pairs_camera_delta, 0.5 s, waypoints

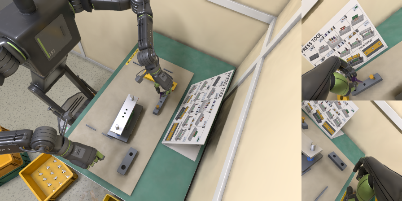R -242 227 757, -7 47 88, 96 26 -6, 26, tips 16 19 107, 17 75 108, 6 44 74, -10 40 66, -21 39 59. L 55 -39 953, -6 46 88, -89 -44 16, 8, tips 15 -34 124, 24 -58 125, 6 -55 125, -11 -43 56, -22 -42 51. Base. Camera 972, 7 -46 -88

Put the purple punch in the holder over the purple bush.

R: position x=+0 y=+0 z=+0 thumb thumb_x=+0 thumb_y=+0 thumb_z=+0 index index_x=+0 index_y=+0 index_z=+0 middle middle_x=+0 middle_y=+0 middle_z=+0 ring ring_x=+0 ring_y=+0 ring_z=-1 little little_x=+0 little_y=+0 little_z=-1 | L: position x=-59 y=+22 z=-71 rotation rx=+0.3 ry=-0.9 rz=-1.7 grip=-8 thumb thumb_x=+0 thumb_y=-8 thumb_z=-2 index index_x=-1 index_y=+4 index_z=-1 middle middle_x=+0 middle_y=+4 middle_z=-2 ring ring_x=+0 ring_y=+0 ring_z=+0 little little_x=+0 little_y=+0 little_z=+0
